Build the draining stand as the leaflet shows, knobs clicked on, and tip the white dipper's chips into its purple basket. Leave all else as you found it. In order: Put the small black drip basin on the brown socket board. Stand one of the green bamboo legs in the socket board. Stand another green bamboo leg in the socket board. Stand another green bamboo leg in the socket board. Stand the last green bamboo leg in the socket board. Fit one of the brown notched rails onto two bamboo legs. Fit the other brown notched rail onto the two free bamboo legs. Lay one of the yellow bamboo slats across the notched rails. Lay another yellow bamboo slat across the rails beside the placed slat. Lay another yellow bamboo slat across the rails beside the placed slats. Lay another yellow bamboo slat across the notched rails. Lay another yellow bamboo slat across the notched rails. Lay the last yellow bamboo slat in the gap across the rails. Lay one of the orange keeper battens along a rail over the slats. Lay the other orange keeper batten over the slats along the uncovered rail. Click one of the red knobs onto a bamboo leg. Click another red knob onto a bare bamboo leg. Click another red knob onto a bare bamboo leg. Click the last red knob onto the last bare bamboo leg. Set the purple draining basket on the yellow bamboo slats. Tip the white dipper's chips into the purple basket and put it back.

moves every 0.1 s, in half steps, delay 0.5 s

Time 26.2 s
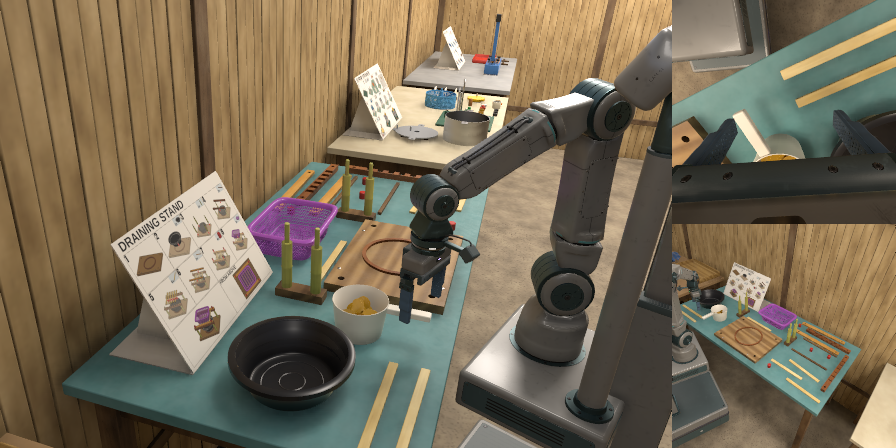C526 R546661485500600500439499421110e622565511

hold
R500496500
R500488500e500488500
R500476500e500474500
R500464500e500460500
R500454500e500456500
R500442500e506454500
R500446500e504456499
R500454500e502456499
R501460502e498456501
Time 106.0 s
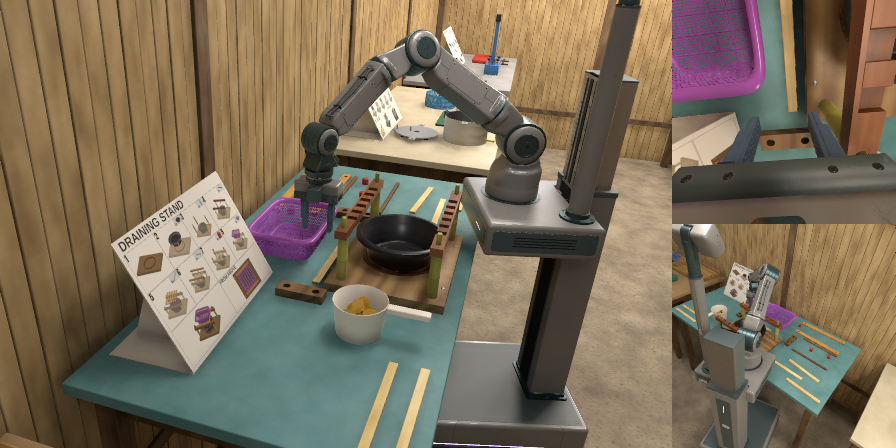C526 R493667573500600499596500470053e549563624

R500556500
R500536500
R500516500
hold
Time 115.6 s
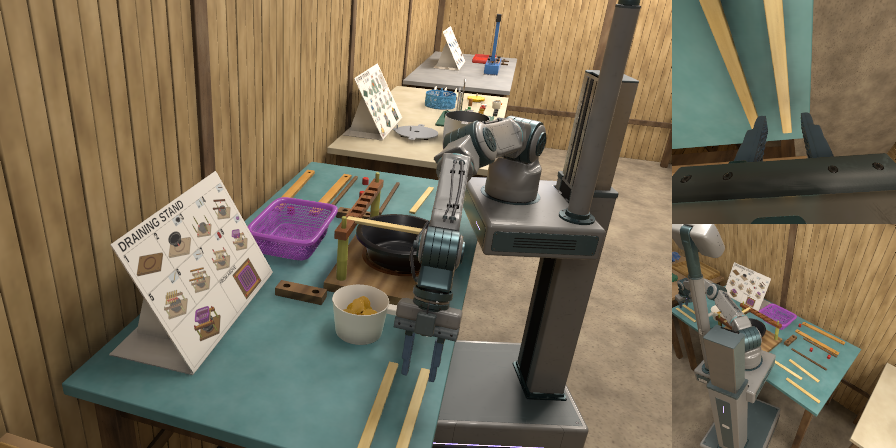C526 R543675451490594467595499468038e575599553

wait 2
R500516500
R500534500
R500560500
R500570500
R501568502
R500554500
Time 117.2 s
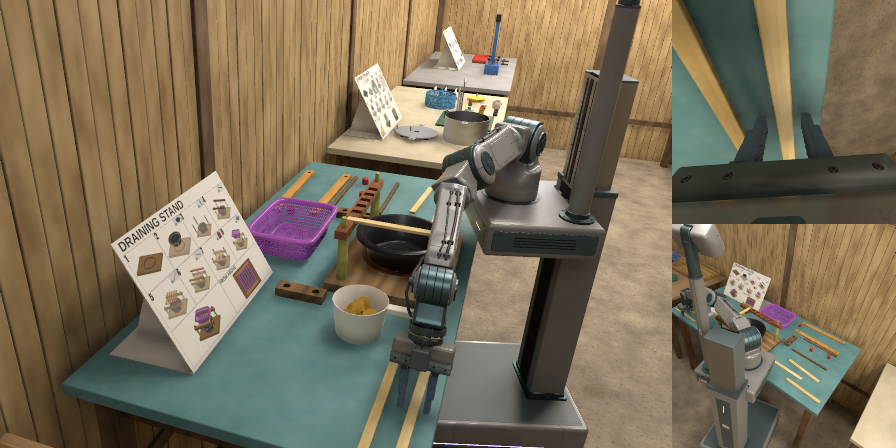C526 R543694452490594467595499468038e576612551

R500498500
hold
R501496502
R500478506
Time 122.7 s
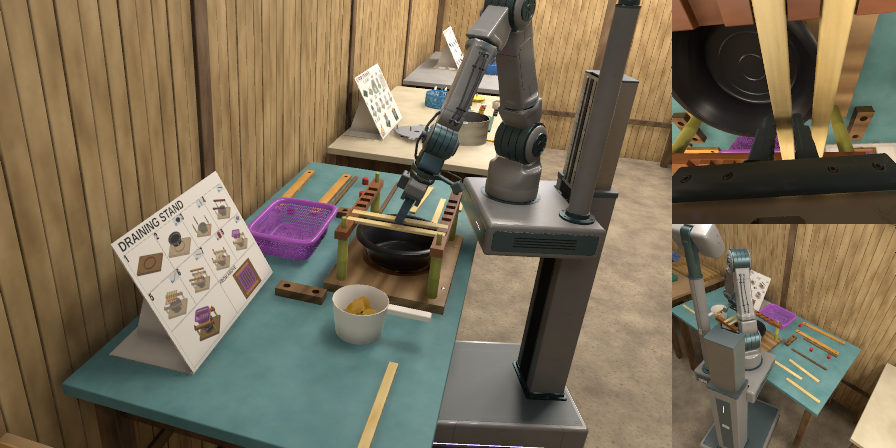C526 R544656576468594512470502405019e599529604

hold
hold
hold
hold
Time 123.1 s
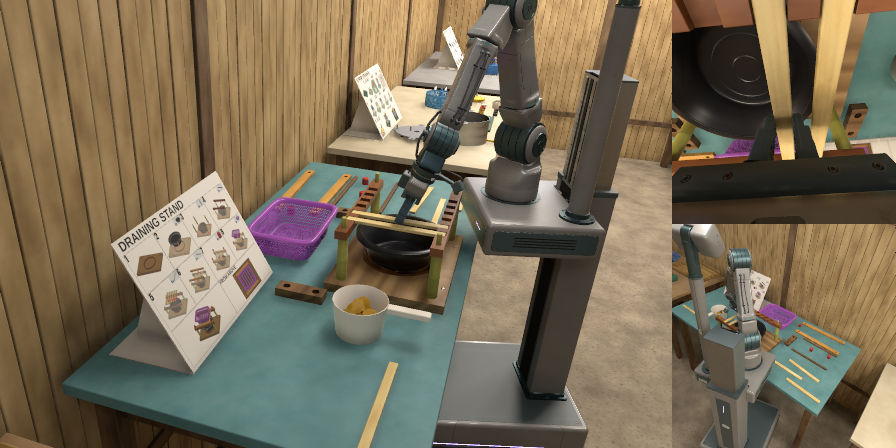C526 R544656576467594509470499405019e600528604

hold
R499478493500498497506
R497458481500492497500
R492458446503478495500
R489474406505462490500
R484492376508452488500
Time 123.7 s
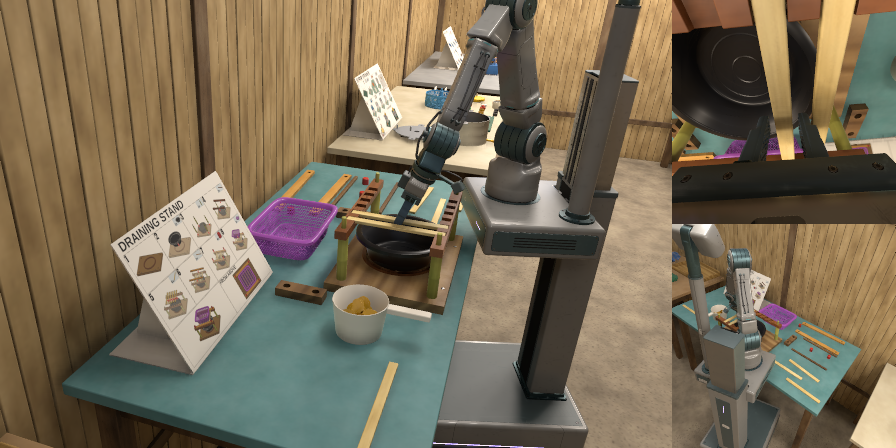C526 R544656576467594509470499405032e600529604

R482506370505448488500
R485518370504448489500
R485526370504448489500
R485528370502446490500
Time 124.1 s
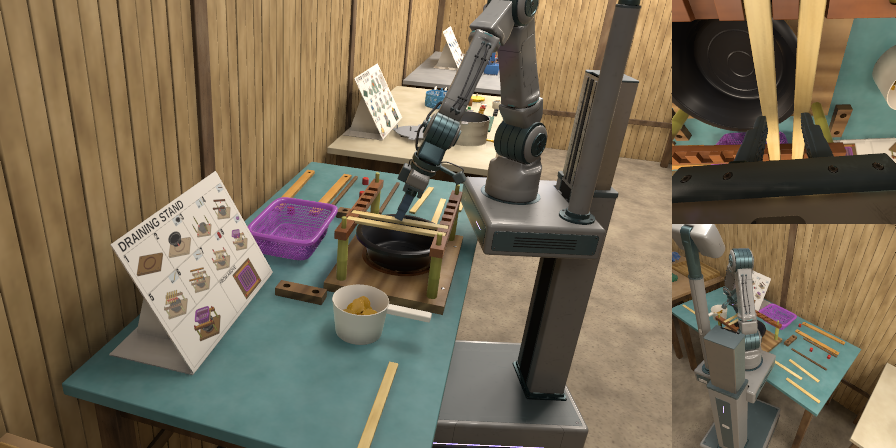C526 R543649566470595507484502401038e600528606

R483528371501446492500e431566449
R485528373501446492500e434574449
R483530371500448494500e439582445
R485530370499446496500e449588441
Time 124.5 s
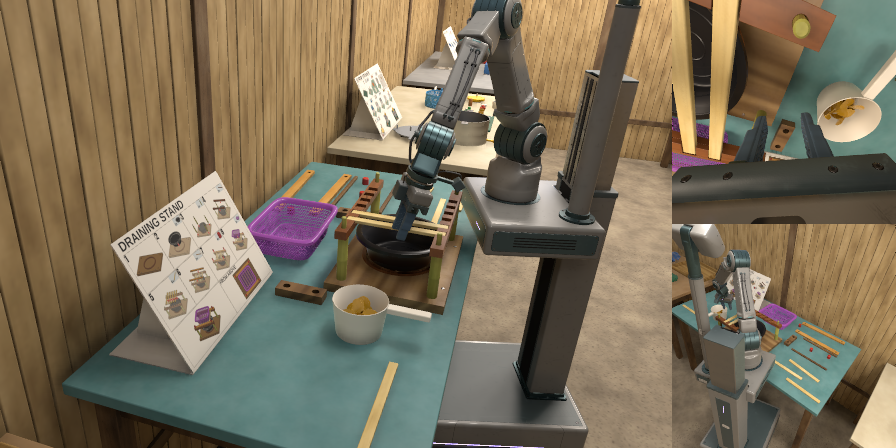C526 R540652539477597501521506402038e587537595

R485528370498446494500
R483528371496446495500
R483528371496448495500
R486528377496450498500
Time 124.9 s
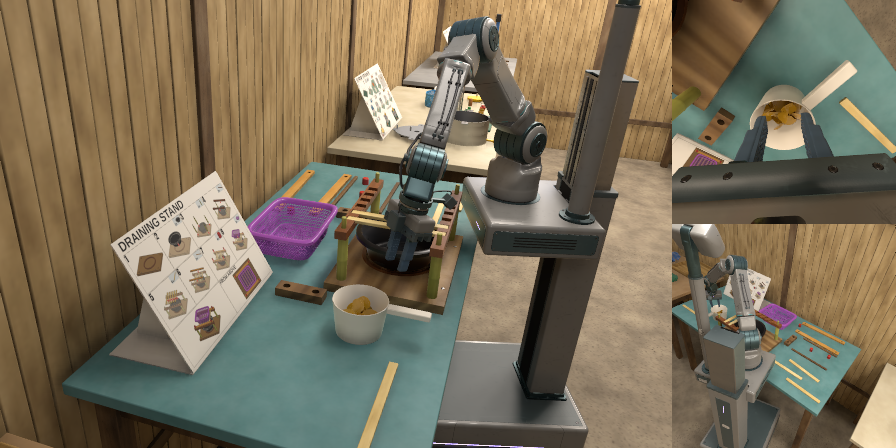C526 R537658513484598494556504417038e574552584

R486524387494454500500
R489520411496462501500
R493512440496474501500
R496506469
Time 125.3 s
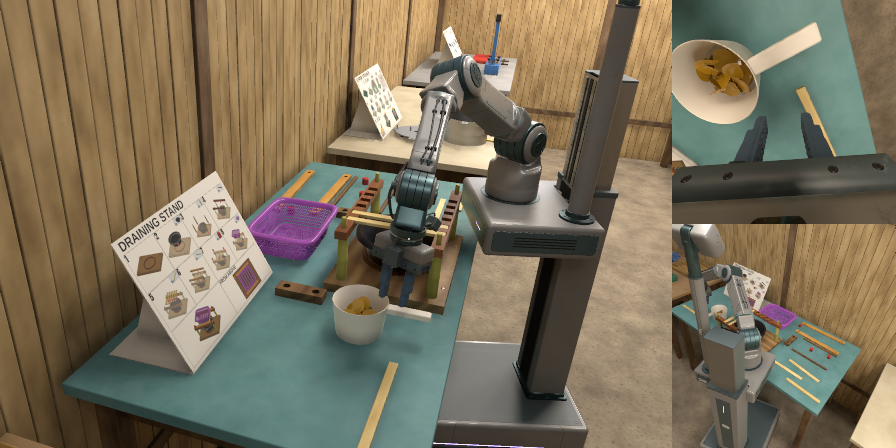C526 R533663486491599488583500444038e566574571

R498500489498496501500
hold
hold
R500522500
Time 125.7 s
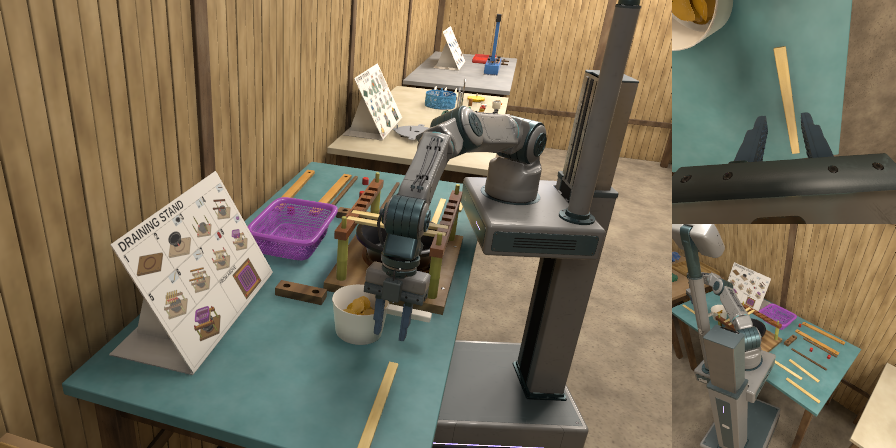C526 R531668468496599483595499468038e570597557

R500548500
R500578500
R499592498
R499592498
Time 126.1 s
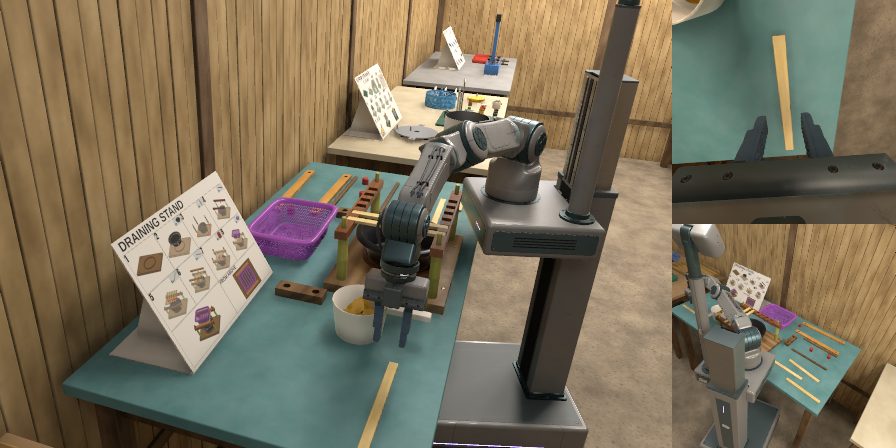C526 R531668466496598483595499469038e571599556

R502580499
R502558499
R500538500
hold
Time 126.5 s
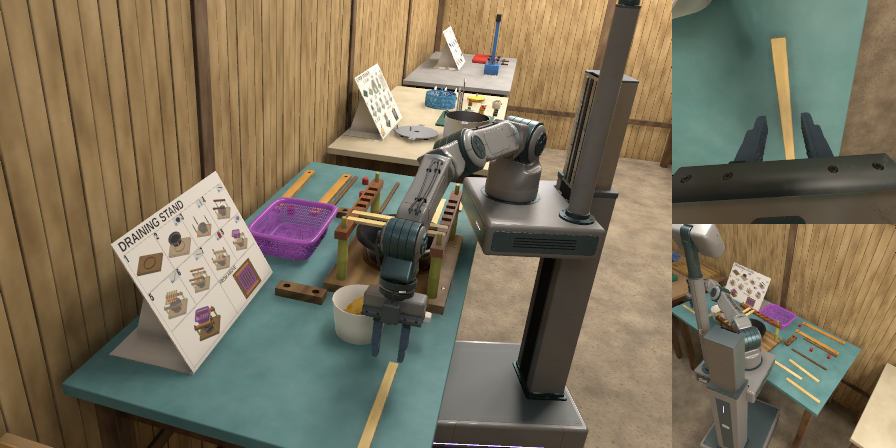C526 R531681466496598483595499469038e571607555

R500506500
R500498500
hold
hold
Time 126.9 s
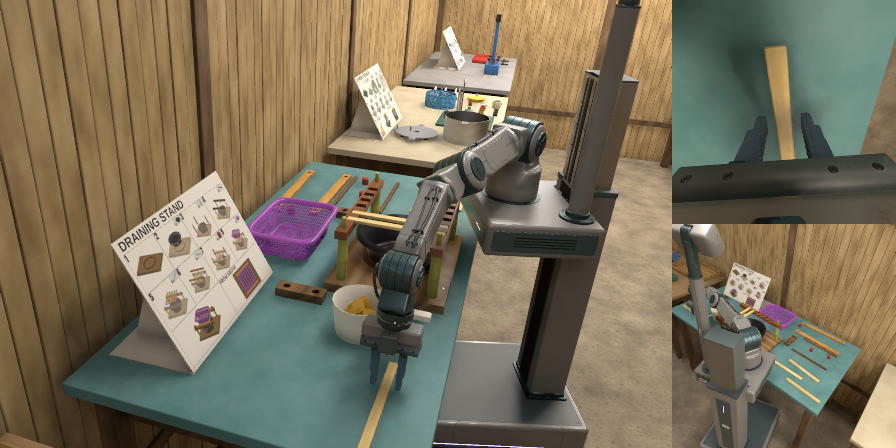C526 R531694466496598483595499469038e572617553

R498498501498500501462
hold
hold
hold
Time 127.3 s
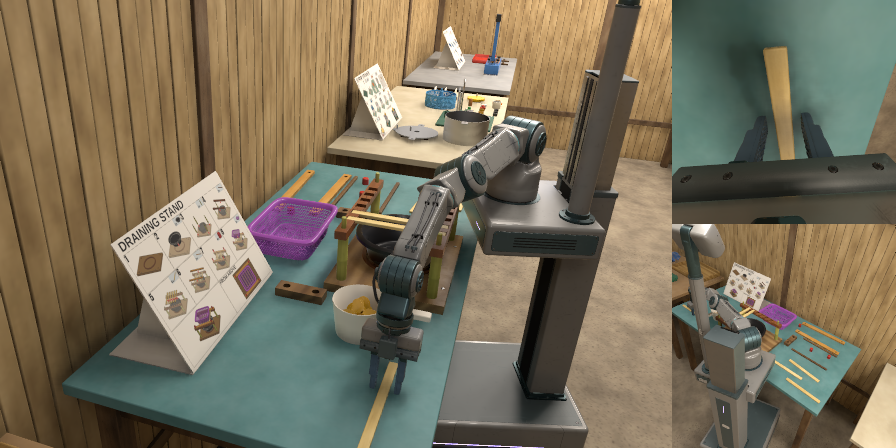C526 R531695466496598483595499469038e572618553

R501496502
R501478504
R502454509500504500500
R505422527500510500500
